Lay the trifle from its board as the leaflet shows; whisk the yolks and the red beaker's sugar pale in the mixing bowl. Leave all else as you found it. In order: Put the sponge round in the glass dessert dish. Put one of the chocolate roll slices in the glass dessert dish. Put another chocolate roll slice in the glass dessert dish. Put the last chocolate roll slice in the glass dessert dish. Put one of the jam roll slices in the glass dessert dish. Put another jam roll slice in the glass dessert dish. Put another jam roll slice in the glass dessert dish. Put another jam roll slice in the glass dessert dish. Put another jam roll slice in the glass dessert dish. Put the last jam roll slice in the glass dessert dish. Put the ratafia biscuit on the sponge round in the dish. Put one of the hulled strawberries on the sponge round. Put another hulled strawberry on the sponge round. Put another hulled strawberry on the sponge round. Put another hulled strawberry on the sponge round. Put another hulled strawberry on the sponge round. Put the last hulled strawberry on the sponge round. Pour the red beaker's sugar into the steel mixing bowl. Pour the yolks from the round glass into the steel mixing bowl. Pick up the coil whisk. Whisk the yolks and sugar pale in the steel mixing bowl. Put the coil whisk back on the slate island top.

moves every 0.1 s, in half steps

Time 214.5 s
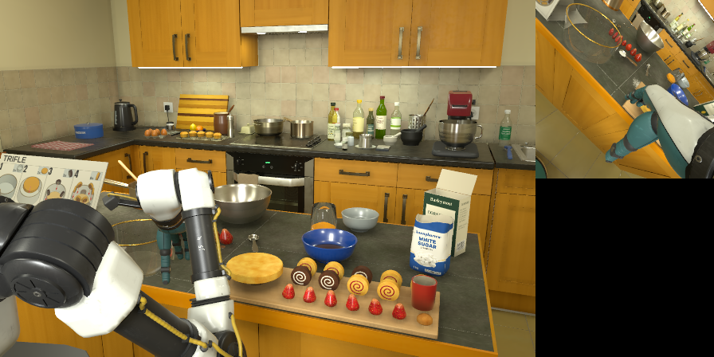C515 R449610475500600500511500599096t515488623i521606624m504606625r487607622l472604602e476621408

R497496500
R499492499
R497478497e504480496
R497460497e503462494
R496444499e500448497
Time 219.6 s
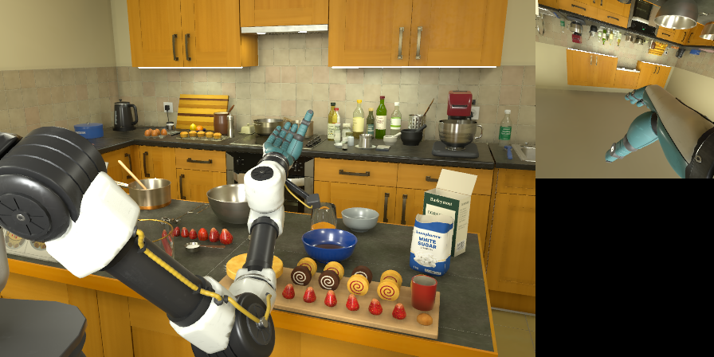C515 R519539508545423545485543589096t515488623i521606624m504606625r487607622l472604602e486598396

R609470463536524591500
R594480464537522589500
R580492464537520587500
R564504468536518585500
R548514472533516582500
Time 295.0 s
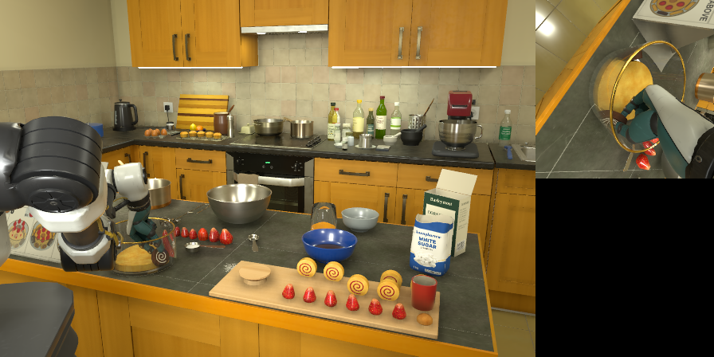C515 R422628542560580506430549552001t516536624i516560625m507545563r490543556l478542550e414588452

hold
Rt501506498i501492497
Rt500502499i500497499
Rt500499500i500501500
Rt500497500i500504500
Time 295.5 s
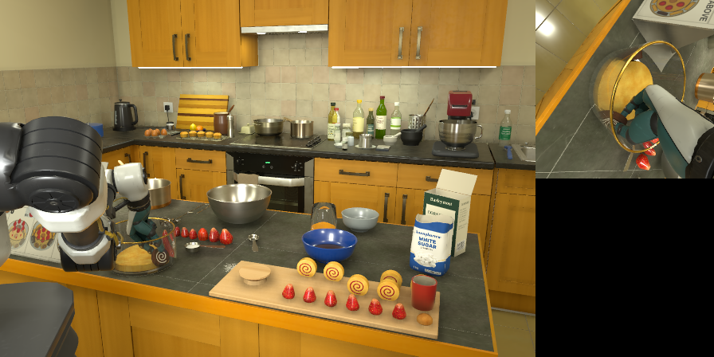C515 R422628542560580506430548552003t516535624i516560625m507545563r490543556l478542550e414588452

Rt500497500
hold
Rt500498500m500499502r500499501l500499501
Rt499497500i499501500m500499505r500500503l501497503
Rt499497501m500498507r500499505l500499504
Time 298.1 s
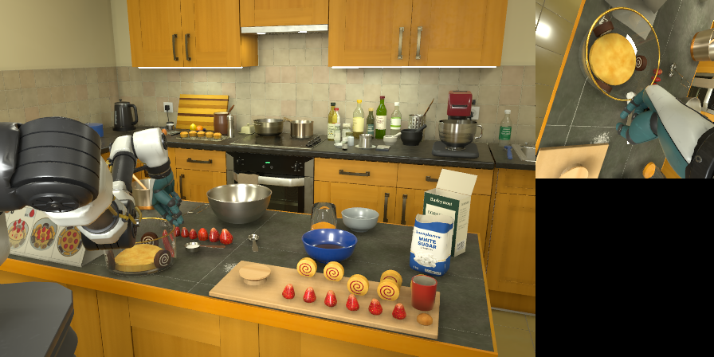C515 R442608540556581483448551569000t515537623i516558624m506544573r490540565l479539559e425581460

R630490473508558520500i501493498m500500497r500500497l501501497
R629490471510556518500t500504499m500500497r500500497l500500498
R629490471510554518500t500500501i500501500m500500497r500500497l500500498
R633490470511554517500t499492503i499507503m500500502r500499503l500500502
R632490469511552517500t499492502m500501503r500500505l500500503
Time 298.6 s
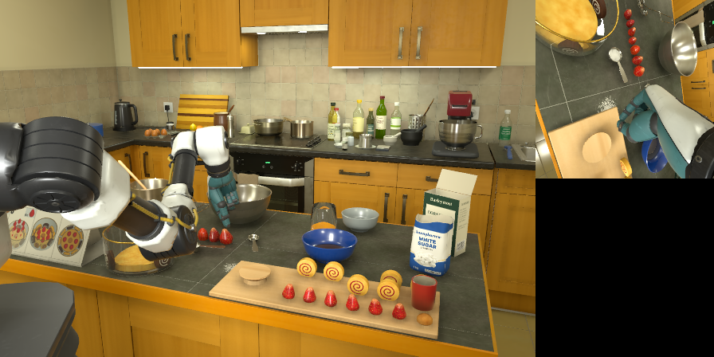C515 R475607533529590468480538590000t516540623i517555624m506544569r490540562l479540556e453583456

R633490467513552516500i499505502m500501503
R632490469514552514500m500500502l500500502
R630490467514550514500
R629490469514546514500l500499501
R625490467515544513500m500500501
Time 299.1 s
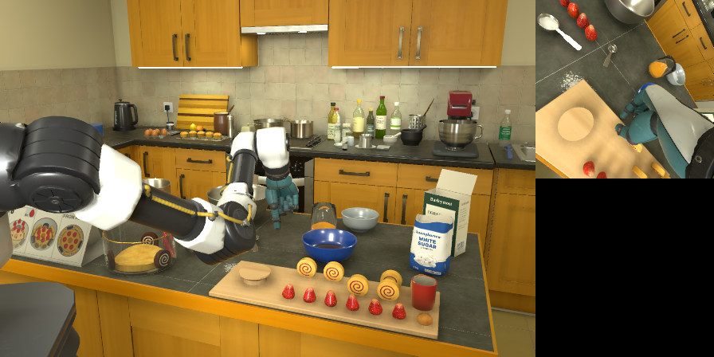C515 R508606526502596472518527595004t515533624i516560626m506544573r490540566l479539560e480578444

R601492474513536510500
R572492479510526507500
R537494489506514503500
hold
hold
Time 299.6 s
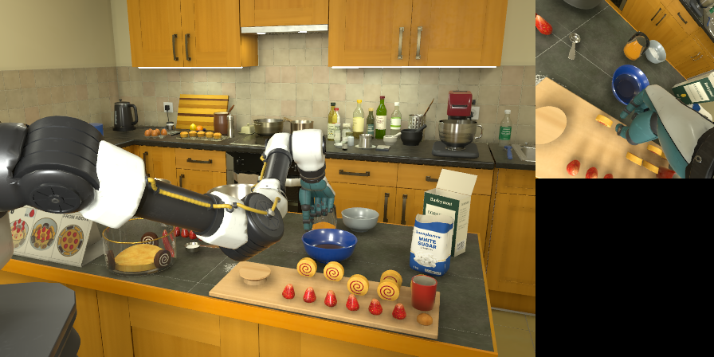C515 R524605522492597479535522591004t515533624i516560626m506544574r490540566l478539560e490574439

hold
R497518497t500490500i499510500
R497538497500498500500
R497550497
R497546497500498500500
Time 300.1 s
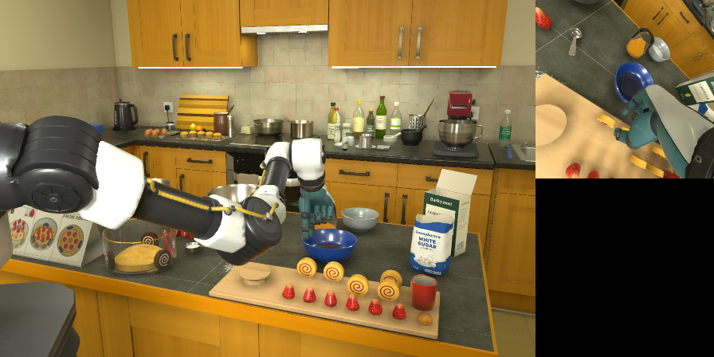C515 R524610522492597479534522591016t515525624i515569626m506544574r490540566l478539560e489576438

R496546496
R497546497
R497546497
R497544497
R497536497500498500500
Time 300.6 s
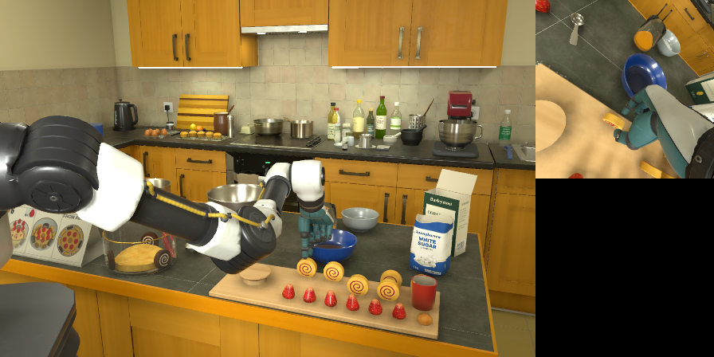C515 R524624522492597479533523591018t515523624i515570626m506544574r490540566l478539560e486579437

R497524497
R497512497
hold
hold
hold
Rt500505500i500494500
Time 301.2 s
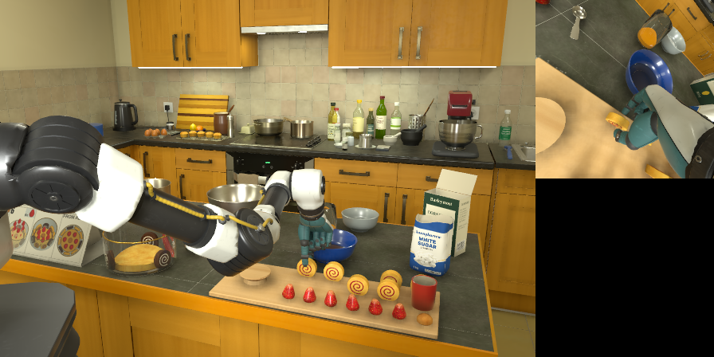C515 R524628522492597479533523592018t515523624i515570626m506544574r490540566l478539560e485580438

hold
Rt500505500i500494500
Rt500504500i501494500
Rt500504500i501494500
Ri501494500
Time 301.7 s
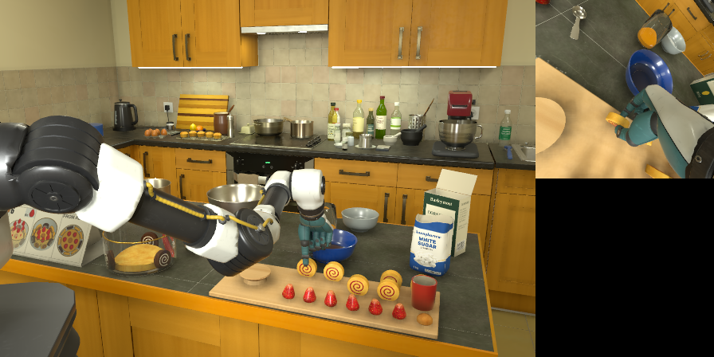C515 R524628522492597479533523592007t515530624i516561626m506544574r490540566l478539560e485580438

Rt500504500i501494500
Rt500503499i500495498
Rt501507498i501492497m500500498r500500498l501501498
R497496497t501511496i501489495m500500497r500500497
R497484497m500500497l501501497
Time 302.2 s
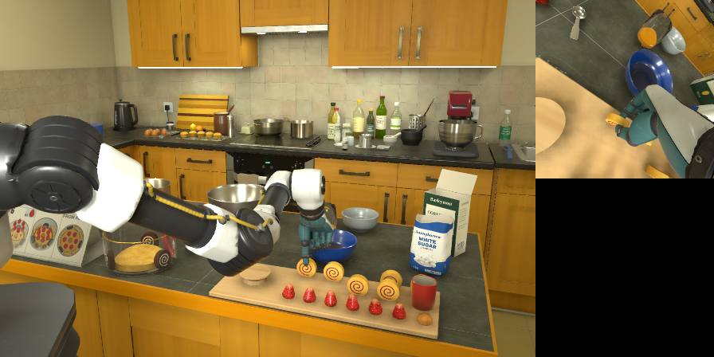C515 R524628522492597479533523592004t515532624i516557625m506544572r490540564l479540558e485580438

R497464497t501511497i502489496m500500497r500500497
R483438500500502500500m500500497r500500497l500500498
R458418505499504504500m500500497r500500497l500500498
R426418511494504508500m500500497r500500497l500500498
R398434516491504511500
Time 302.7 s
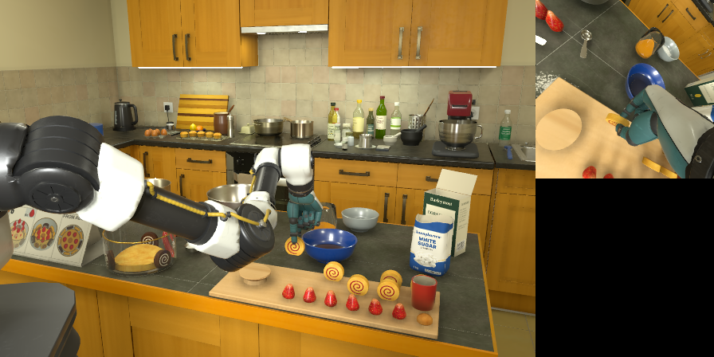C515 R513613524488597477534526590002t515533623i516557625m507544567r490540560l479540555e486579439

R377452520490506513500m500500497r500501497l500501498
R373464522490506513500
R373470522489504511500
R370472522489502511500m500500497r500501498l500501498
R370474522489502508500
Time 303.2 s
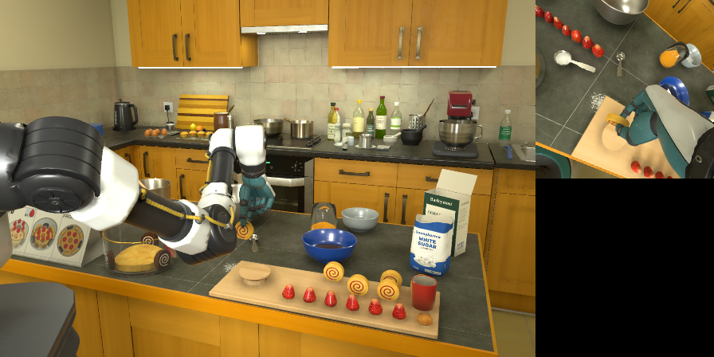C515 R481605529478592469534537586002t515533623i516557625m507545564r490542557l478541552e469582450

R368478520489502508500
R368480520489500506500m500501499r499501499
R368484520490498504500
R367486522490498501500
R364490521490496501500
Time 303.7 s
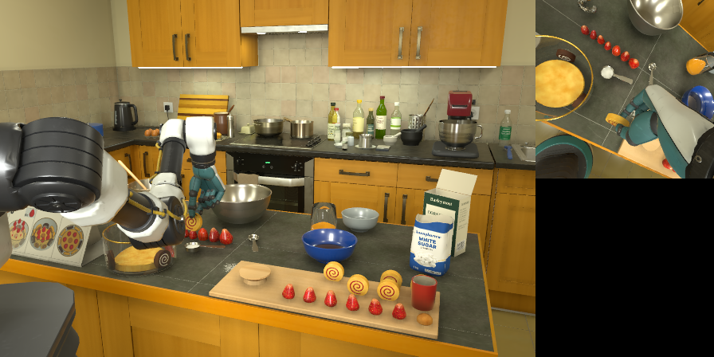C515 R448601535475588460533546582003t515533623i516557625m507545562r490542556l478542551e444580460

R365490520492496500500
R365494520493496499500
R365498520494496494500
R368502520496494493500
R384506516497494494500
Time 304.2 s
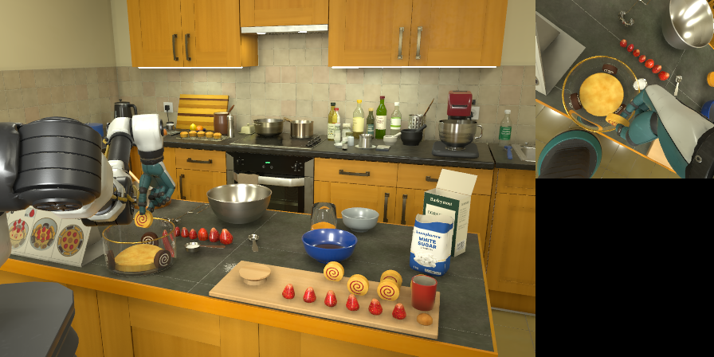C515 R418601540479586454531550581003t515533623i516557625m507545562r490542556l478542551e420570465

R409510513499496496500
R445510507500498494500
R476504501
hold
R497496497501500501500
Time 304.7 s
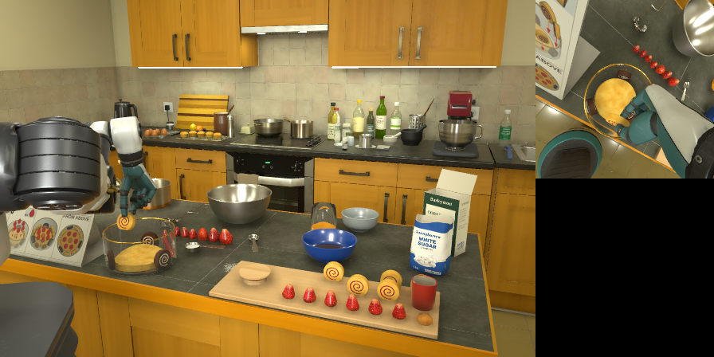C515 R405603542483587453531550581003t515533623i516557625m507545562r490542556l478542551e412564466

R497496497
R497502494
R493536484
R489572472
R488590467
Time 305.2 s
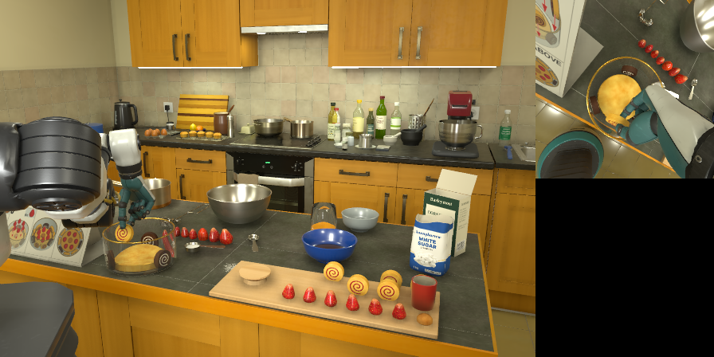C515 R404613538482587453530550581003t515533623i516557625m507545562r490542556l478542551e411570463

R488584470
R492566480
R496546490
R500530497
R500518500
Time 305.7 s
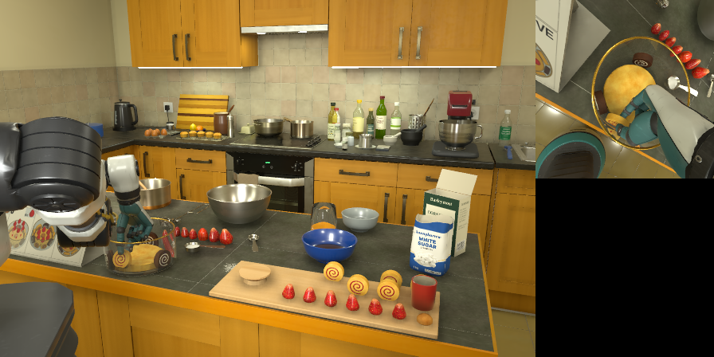C515 R402627535482587453530550581003t515533623i516557625m507545562r490542556l478542551e411578458

R499508499
hold
hold
hold
Rt502507498i501492498
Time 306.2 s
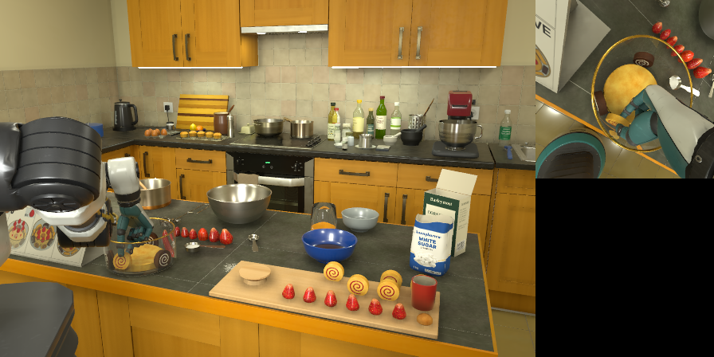C515 R402628536482587453530550581003t515533623i516557625m507545562r490542556l478542551e411578458

Rt500502499i500497499
Rt500499500i500501500
Rt500497500i500503499
Rt500497500i500503500
hold
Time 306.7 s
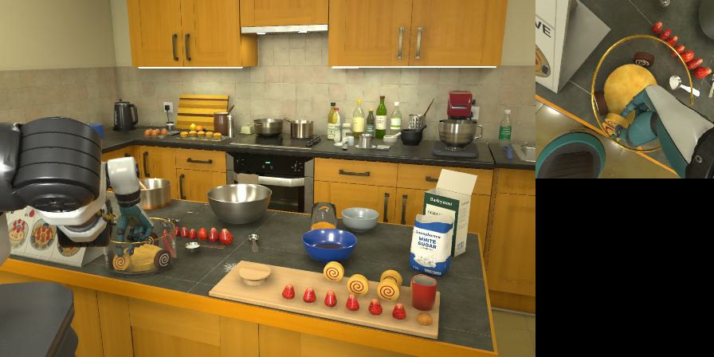C515 R402628536482587453530550581007t515530624i516560625m507545562r490542556l478542551e411578458

Ri500503500m500500501r500500501
Ri500503500m500498503r500499502l500498502
Rt500501500
Rm500500502r500500502l500500501
R499496499499500501500m500501501r500500502l501500501
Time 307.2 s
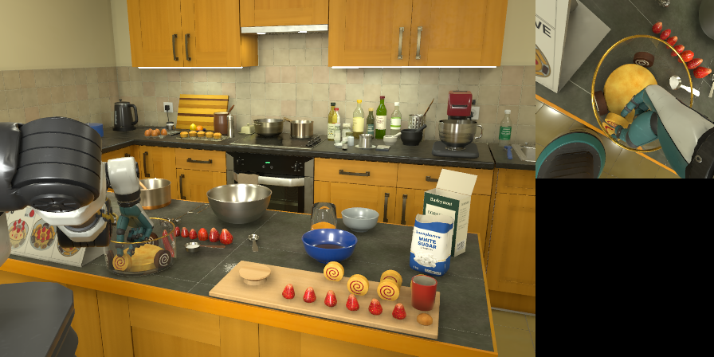C515 R402628536482587453530550581009t515530624i516564625m507544565r490542558l478541553e411578458

R499494499491500503500r500500501
R500492500487500504500m500500501
R499490501483500506500
R499490499484500507500
R500490497490500504500
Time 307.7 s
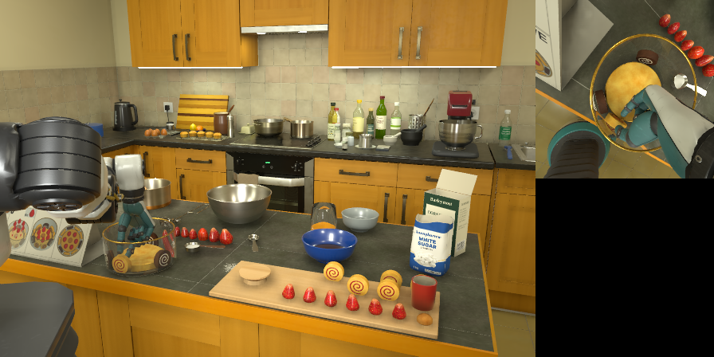C515 R402627536478580443528561574009t515530624i516564625m507544566r490542559l478540553e413569464

Rt500499501i499501500m500500502r500499503l500500502
Rr500498503l501498503
R497496497500500500500m500498505r500498504l501498503
Rt500499500r500499503l501499503
Rm499499504
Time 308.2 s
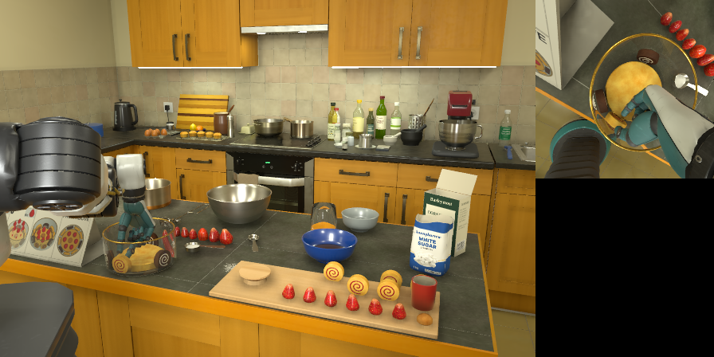C515 R402627536478579442528562574010t515529624i515565625m507543570r490539563l479538557e413566465

Rr500500502
R499496496t500505500i500496500m499501503r500501502l500501502
R499494493t500505500
R497494491i500495500m500501502
R497494491t501504499i501496499m500501500
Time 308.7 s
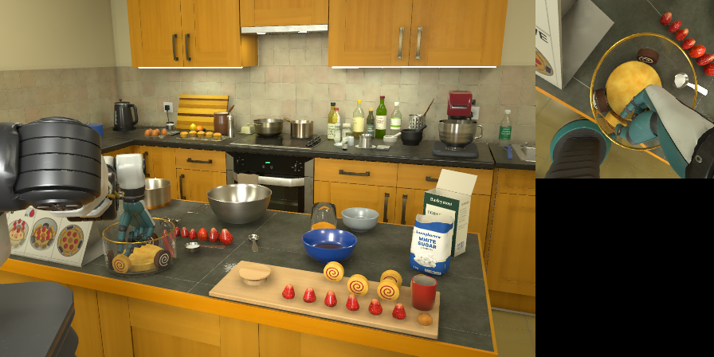C515 R402626535478579443528561574004t515533624i515561625m506543574r490540566l479539560e413568465

R497482494t500499500i500499500
R500462497t500504499i500496499r500500499l500500499
R510434504500502500500t500507498i501493498m500500497r500500497l500500497
R528412509500504500500t500499500i500501500m500500501r500500501l500499500
R554416503503506500500r500500501l500500501
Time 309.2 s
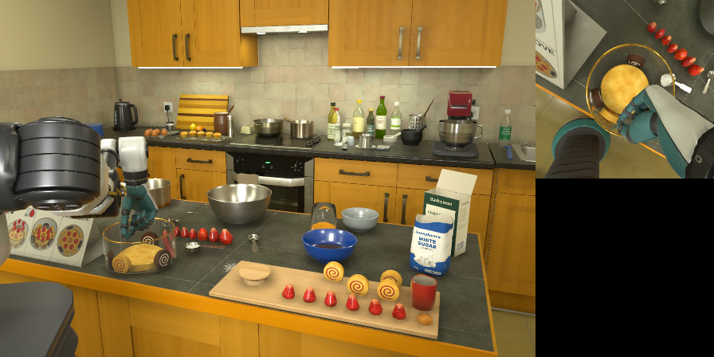C515 R406613537477579443529561574000t515537623i516557624m506544573r490540565l479539559e414566465

R579446489503508500500m500500502
R601478474504510499500t500498501
R615492466503510497500
R625494461506510494500
R625494461507510493500
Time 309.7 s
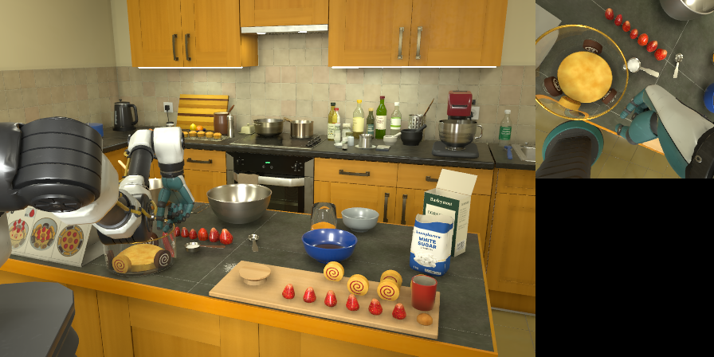C515 R434608531475583450537556574004t515533624i516560625m506544574r490540566l478539560e429578462

R625496461507508490500
R623496463506508489500
R625496461506506486500
R625494461506504483500
R623494463507500482500
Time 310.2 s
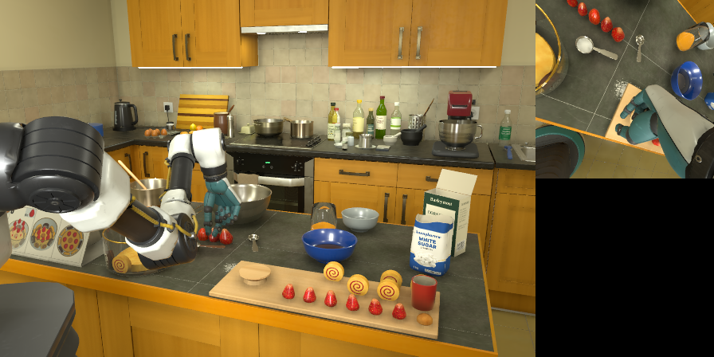C515 R463609523481587455546548574004t515533624i516560625m506544574r490540566l478539560e450587454

R623494463506500480500
R623494460504498479500
R622494461506496477500
R622494461504492476500
R621494463504490476500
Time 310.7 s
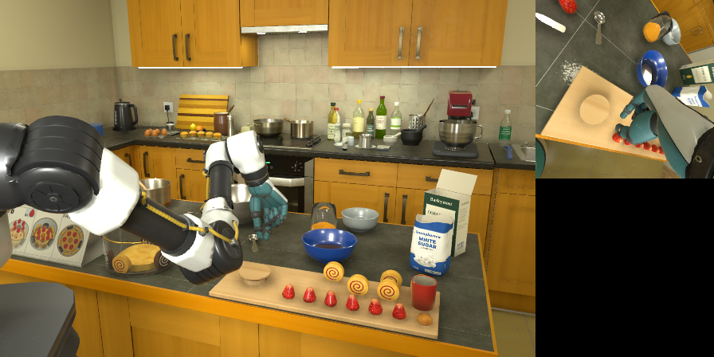C515 R499608513501592460552534578004t515533624i516560625m506544574r490540566l478539560e472587443

R623496463503488475500
R623496463502488473500
R622496461499486473500
R621496463499482473500
R605496467499482476500
